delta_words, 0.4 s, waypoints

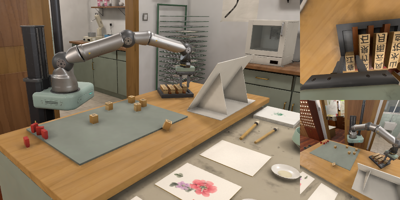R 219 419 1618, 0 100 -1, -99 0 -14, 35. Base. Camera 468, 0 30 95, 100 -1 0

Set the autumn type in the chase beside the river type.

R up 17 close 1 B500500500
